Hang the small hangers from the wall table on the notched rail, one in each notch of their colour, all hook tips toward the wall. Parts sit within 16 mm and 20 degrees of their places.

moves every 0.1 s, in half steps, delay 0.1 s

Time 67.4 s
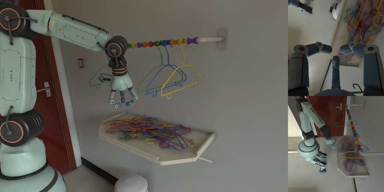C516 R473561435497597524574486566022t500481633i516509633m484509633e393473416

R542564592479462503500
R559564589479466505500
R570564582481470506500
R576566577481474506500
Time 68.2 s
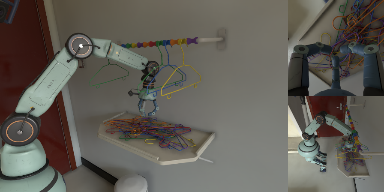C516 R498589470485598489534516593022t500481633i516509633m483509633e434499440

R559554540490488503500
R541542528492492501500
R524530517496494499500
R513516508
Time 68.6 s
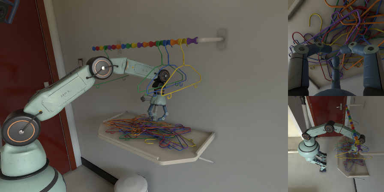C516 R510601480484596478524525594022t500481633i516509633m483509633e448521450

hold
R500500498500500500500
hold
R502500500
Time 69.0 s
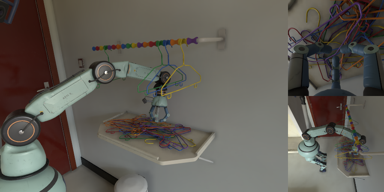C516 R512603481484596477522526594022t500481633i516509633m483509633e449525451

R508504503
R511510506498498500500
R515522506
R515532506498498500500
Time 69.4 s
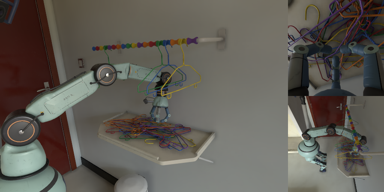C516 R514605481485596476521527594022t500481633i516509633m483509633e450527452

R512532502500498500500
R508528501500496500500
R504522501502498500500
R502516500
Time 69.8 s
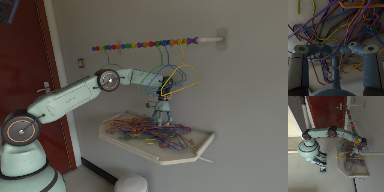C516 R516612482485596476519527594022t500481633i516509633m483509633e452534453

hold
R500504500
hold
hold
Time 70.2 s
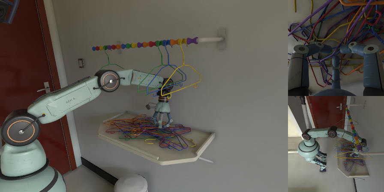C516 R516613482485596477520526594022t500481633i516509633m483509633e453535453

Rt500505500i495498500m504498500
hold
Rt500505500i495497500m504498500
Rt500504500i495497500m504498500
Rt500504500i495497500m504498500
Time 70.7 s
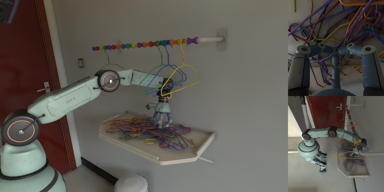C516 R516613482485596477520526594013t500486633i512507633m487508633e453535453

Rt500504500i495497500m504497500
Rt500505500i495497500m504497500
Rt500499500i495497500m504497500
Rm505497499
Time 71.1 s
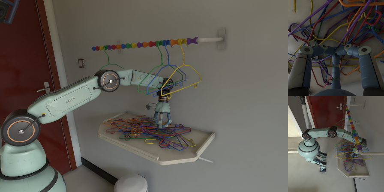C516 R516613482485596477520526594004t500490633i507505634m491505633e453535453

Rt500504497i495496495m505497496
R500500500t500506497i495497495m505498495
R500496500500498500500t500507497i494497494m505498495
R502494498500496500500t500506497m506496495
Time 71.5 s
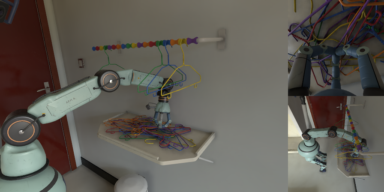C516 R516613482485596477520526594001t500490633i506504634m493505633e453535453

R502490498500496500500t500506496i493495493m507495494
R502486498502496500500t500507496i492494493
R504478497502492498500m508494493
R503472494503490496500t500508495i491493492
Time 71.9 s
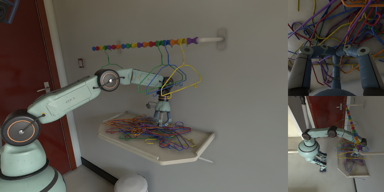C516 R516611482485596477517526595001t500491633i505505633m493505633e453534453

R499460496503490496500i491492491m509494492
R495446495503488492500
R481434491504490484500t500509494i490492490m510493491
R461428489503494478500
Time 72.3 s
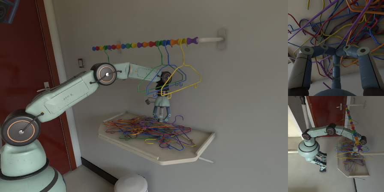C516 R517602481491597478510523597001t500491633i505505633m493505633e449525451

R443430486505494478500t500510493i488491489m511492490
R429436486506492483500
R417446487506490485500t500511492i487490487m512491488
R409456488508490489500
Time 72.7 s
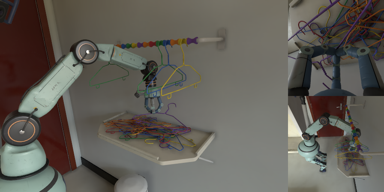C516 R505587478508598482508517598000t500491633i505505633m493505633e432499445

R405464489509488493500i486489486m514491487
R401468489511488493500t500512491
R399470488511486495500i485489485m515490486
R397470486510486497500t500513490i484488484m515490485
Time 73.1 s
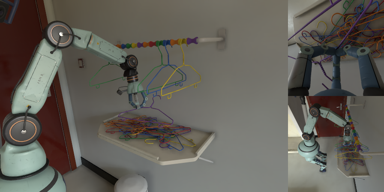C516 R485579476517598490500510600000t500491633i505505633m493505633e411482434

R399472484508484499500
R401472485508484499500t500514490i483488483m516489484
R413476484506484499500t500514489i483487482m517489483
R425480484504484501500
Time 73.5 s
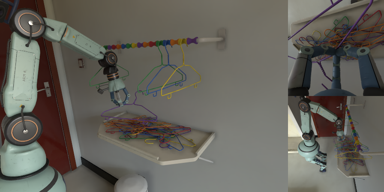C516 R463573473521598500488503599000t500491632i505505633m494505633e392474420

R445484487502488502500t500515488i482487480m518488481
R463488491500492502500
R482496496t500516487i481486479m519487480
R494500499
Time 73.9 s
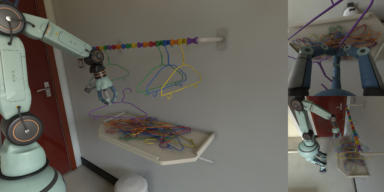C516 R450569470521598504479501598000t500492632i505506633m494505633e383472411

Rt500517487i480485478m520487479
hold
R498498500500498500500t500515488i481486480m518488481
R488496498498496502500t500512491i486489485m514490486
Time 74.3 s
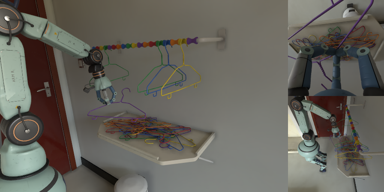C516 R449569470521598504479501598000t500492632i504506633m494505633e382472410

R474494497494494503500t500509494i489490489m511492490
R459490492492490503500t500507495i491492491m508493492
R445486487489486505500t500506496i493493493m507494494
R434482477487480504500t500505497i494494494m505495495
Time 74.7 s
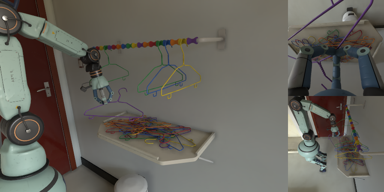C516 R444568469519598501474504596000t500492632i505506633m494505633e381471408

R425476470486474502500i495494495
R422470461486470498500t500504497i496495495m504496496
R423466455486466496500t500504498i496495496
R429466454486464496500m503497497
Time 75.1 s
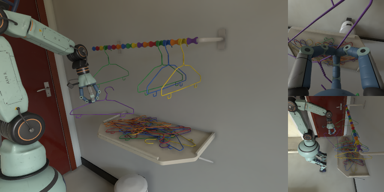C516 R428563463519598495456513589000t500491633i505506633m493505633e376472395

R439468458488466496500t500503498i497495496
R446476463488470496500
R454486466490476497500m503497497
R462500469492480499500i496496497
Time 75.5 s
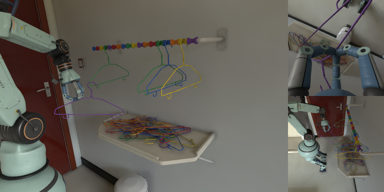C516 R414556453525597492436523574001t500491633i505505633m493506633e376475377

R469512472494484499500
R477518479498490500500
R484516486500494500500
R491510491
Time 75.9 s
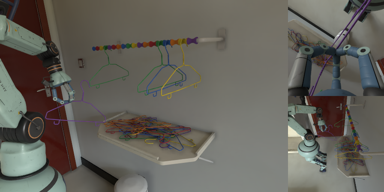C516 R407558447527596492428526565001t500491633i505505633m493506633e382478368

hold
hold
hold
R501498504504500499500t500507495i492493492m508494493
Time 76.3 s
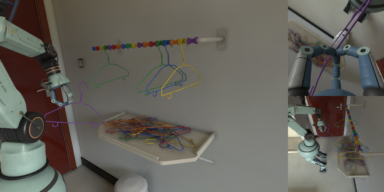C516 R406559446527596492427526564001t500491633i505505633m493506633e382479367

R505496509508498497500t500508495i491493491m509493492
R509496511515498496500i490492491
R510496515519498494500t500509494i489492490m510493491
R513492522525498493500
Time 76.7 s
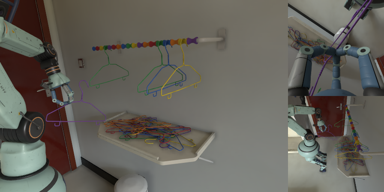C516 R407559448529596498427524565001t500491633i505505633m493505633e382480364

R518490529529498492500t500510494i488491489m511492490
R527486538532498490500
R536482547528496490500t500511493i487490488m512491489
R545474558517498494500t500511492i487490487m513491488
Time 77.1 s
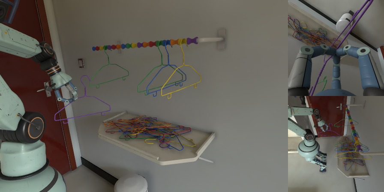C516 R412556455535592518428514567001t500491633i505506633m493506633e378483359

R552464567508500497500i486489486m514490487
R552450567
R547440559t500512491i485488485m515490486
R540428546
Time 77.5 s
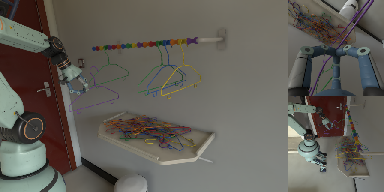C516 R422548469537589525427511568000t500492632i505506633m493506633e373477371

R533420539t500513490i484488483m516489484
R528414534
R524416531t500514489i483487482m517488483
R524424529
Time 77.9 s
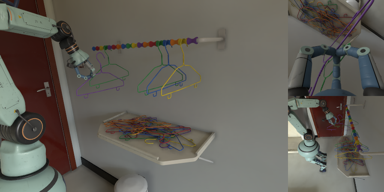C516 R430531478537589526427511568000t500492632i505506633m494506633e374474382

R526434532t500515488i482486480m518488481
R527454536
R531474540t500516487i481486479m519487480
R531500538i480486478m519487479
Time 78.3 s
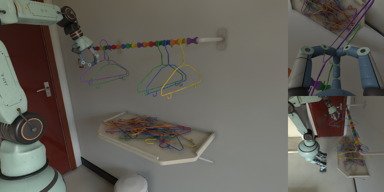C516 R435516485537589526427511568000t500492632i505506633m494506633e376472391

R528520534
R519528523
R512528514
R505526507
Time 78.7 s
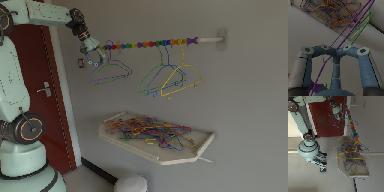C516 R441519492538589526427511568000t500492632i505506633m494506633e379471399

R503522504
R502516502
R500510502
R500504500
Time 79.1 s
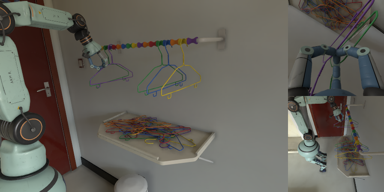C516 R442524493538589526427511568000t500492632i505506633m494506633e380471400

hold
R500500500
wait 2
Rt500510491i487489485m514490486
R498502502t500499498i500497495m501498495
Rt500491500i510503499m491503499
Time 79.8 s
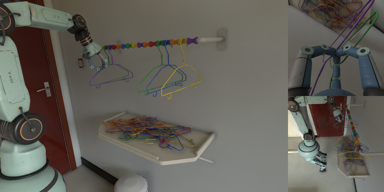C516 R442524493538589526427511568000t500492632i505506633m494506633e380471400

Rt500490501i512504500m490504500
R500502502t500489502m491504502
Rt500496501
R500502502i502501501
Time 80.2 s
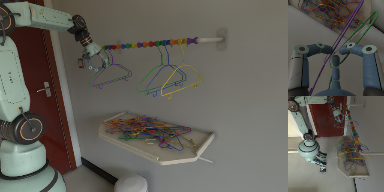C516 R442525494538589526427511568019t500481633i515508632m485508632e380471400

R498498500t500501500
R492486497
R487472488t500501500
R490472470496508497500
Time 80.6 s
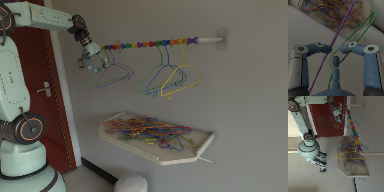C516 R441524494538589526427511568022t500481633i517509633m484509632e380471400

R496486453493518493500
R507518436489530488500
R518550426486540484500
R521570422487542480500
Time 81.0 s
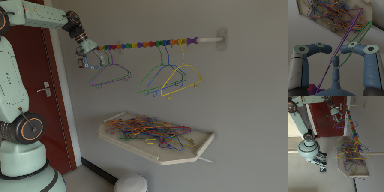C516 R441522484545588517437518576022t500481633i517509633m483509632e378472394

R516578425489540480500
R508584428492538481500
R499590429494536481500
R495592433496534481500
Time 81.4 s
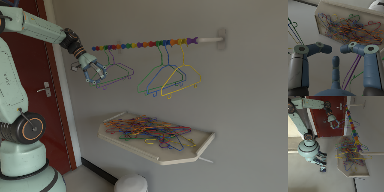C516 R445539466559581494466531589022t500481633i517509633m483509632e378472390

R492594436496534483500
R495584447498530486500
R498572455500526486500
R502554468502522488500
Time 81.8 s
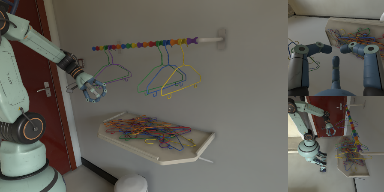C516 R444558452565572477493535593022t500481633i517509633m483509632e380472394

R505536480501516490500
R503518490
hold
hold
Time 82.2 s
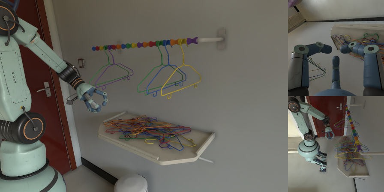C516 R444567447567568470506535593022t500481633i517509633m483509632e382471400

hold
hold
hold
B500501500
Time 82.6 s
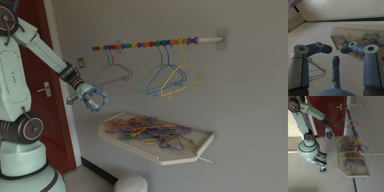C516 R444567447567568470506535594022t500481633i517509633m483509632e382471400

B500505500
B500511500
B500516500
B500521500
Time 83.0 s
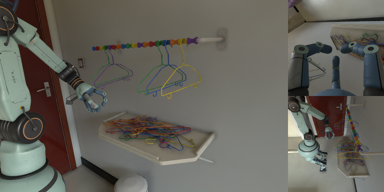C516 R443567448567568470506535594022t500481633i517509633m483509632e380471401

B500525500
B500529500
B500531500
B500533500
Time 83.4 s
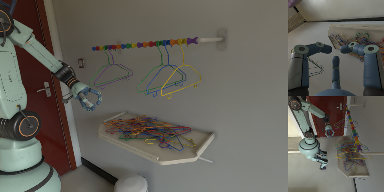C516 R434567455567568470506535594022t500481633i517509633m483509632e372471408

R500500500500502500500 B500535500
B500536500
B500536500
B500535500
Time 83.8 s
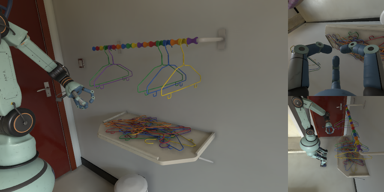C516 R422566464567568470507535593022t500481633i517509633m483509632e360471418

B500533500
B500532500
B500528500
B500525500
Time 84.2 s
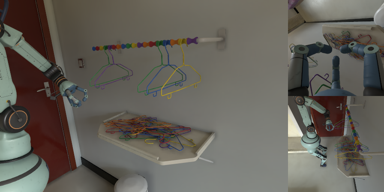C516 R411566474567568470507535593022t500481633i517509633m483509632e349471427

B500520499
B500515499
B500510500
B500505501
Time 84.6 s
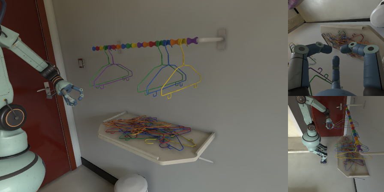C516 R403566480567568469507535593022t500481633i517509633m483509632e341471433

hold
hold
R515510510500504502500
R527520526499508504500
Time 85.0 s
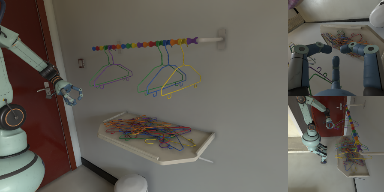C516 R403566480567568470507535593022t500481633i517509633m483509632e340471434

R545532542497510508500
R559542554497514510500
R574552564496516512500
R581558571496516512500
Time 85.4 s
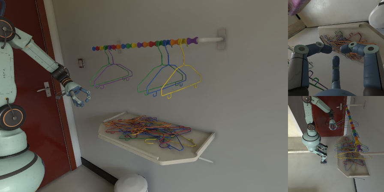C516 R412573488560571463513537592022t500481633i517509633m483509632e347473452

R585562574494518513500
R585562572496518516500
R587562570495516520500
R586558566497514522500
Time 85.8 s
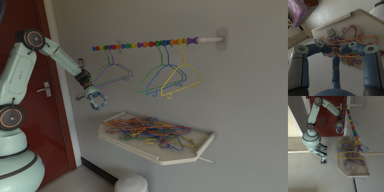C516 R429586504546575453521543588022t500481633i517509633m483509632e364485477

R583556561497514526500
R581556557496514528500
R570550548499512526500
R558542536501508522500
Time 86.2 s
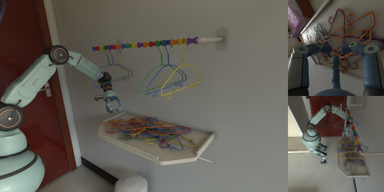C516 R447599517525580445522550584022t500481633i517509633m483509632e383506494

R541532524502506516500
R526524514502504512500
R513512508
R504502503500500502500
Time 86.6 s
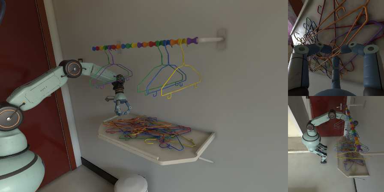C516 R457607523510583445520553583022t500481633i517509633m483509632e394524500

hold
hold
R504506503502500500500
R507514505501502504500
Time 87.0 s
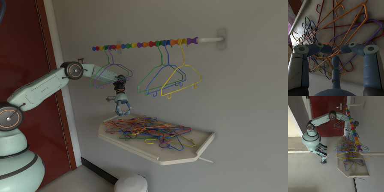C516 R457607523509583445519553583022t500481633i517509633m483509632e394525500

R511524506501504508500
R514530504501504510500
R510530499501504510500
R506528497501504510500
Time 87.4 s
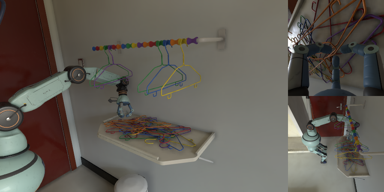C516 R459611524503584445518553583022t500481633i517509633m483509632e398533501

R504520497499502508500
R502516498499502506500
hold
hold
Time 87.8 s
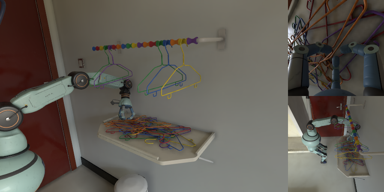C516 R460616524497584445517555582022t500481633i517509633m483509632e401540501

hold
Rt500505500i495497500m504498500
hold
Rt500505500m504498500
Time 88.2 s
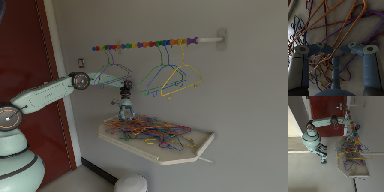C516 R460617524497584445517555582018t500484633i515508633m485509633e401541501

Rt500504500i495497500m504498500
Rt500504500i495497500m504498500
Rt500505500i495497500m504498500
Rt500505500i495497500m504497500
